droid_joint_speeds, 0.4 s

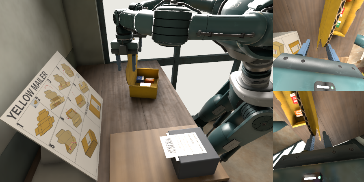R joints 98 28 -101 81 -81 85 -41, 530 -134 991, 0 0 -100, 100 5 0, 28. L joints 96 29 -98 84 -83 86 -33, 517 129 991, -1 -1 -100, -100 -5 1, 55. Torso joints 412. Base. Camera 314 782 1296, 20 -82 -53, -97 -22 -3

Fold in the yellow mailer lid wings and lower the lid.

[0.00, -0.01, -0.05, 0.00, 0.01, -0.05, 0.00, 0.75, -0.03, -0.01, -0.01, -0.01, -0.02, -0.02, 0.00, 0.57, 0.001, 0.000, 0.000, 0.000]
